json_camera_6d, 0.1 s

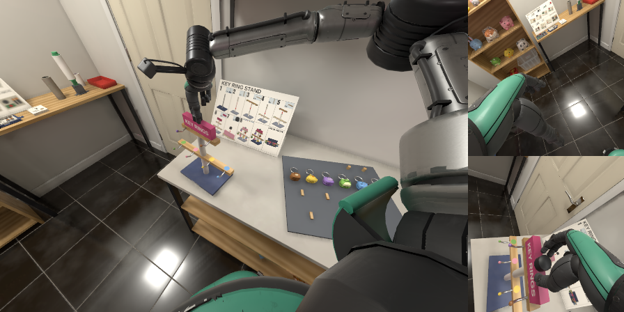R -119 -132 500, -3 69 73, -33 -70 64, 41, tips 15 19 124, 24 74 125, 6 75 125, -10 40 66, -21 39 59. L -519 113 16, 9 56 82, 86 37 -34, 96, tips 15 12 123, 21 -106 124, 4 -106 125, -13 -107 122, -28 -104 102. Base. Head -25 43. Camera 1379, 2 -70 -71
{"right": {"position": [-0.119, -0.132, 0.500], "rotation": [-0.945, 0.217, -0.244, -0.325, -0.695, 0.641], "gripper": 0.041, "thumb": [0.015, 0.019, 0.124], "index": [0.024, 0.074, 0.125], "middle": [0.006, 0.075, 0.125], "ring": [-0.010, 0.040, 0.066], "little": [-0.021, 0.039, 0.059]}, "left": {"position": [-0.519, 0.113, 0.016], "rotation": [0.498, -0.738, 0.456, 0.863, 0.369, -0.344], "gripper": 0.096, "thumb": [0.015, 0.012, 0.123], "index": [0.021, -0.106, 0.124], "middle": [0.004, -0.106, 0.125], "ring": [-0.013, -0.107, 0.122], "little": [-0.028, -0.104, 0.102]}, "base": [0.000, 0.000, 0.000], "head": [-0.435, 0.748]}

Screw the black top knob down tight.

{"right": {"position": [-0.119, -0.132, 0.501], "rotation": [-0.728, 0.471, -0.498, -0.683, -0.550, 0.480], "gripper": 0.041, "thumb": [0.015, 0.018, 0.124], "index": [0.024, 0.074, 0.125], "middle": [0.006, 0.075, 0.125], "ring": [-0.010, 0.040, 0.066], "little": [-0.021, 0.039, 0.059]}, "left": {"position": [-0.519, 0.113, 0.016], "rotation": [0.497, -0.738, 0.456, 0.863, 0.369, -0.344], "gripper": 0.096, "thumb": [0.015, 0.012, 0.123], "index": [0.021, -0.106, 0.124], "middle": [0.004, -0.106, 0.125], "ring": [-0.013, -0.107, 0.122], "little": [-0.028, -0.104, 0.102]}, "base": [0.000, 0.000, 0.000], "head": [-0.436, 0.745]}
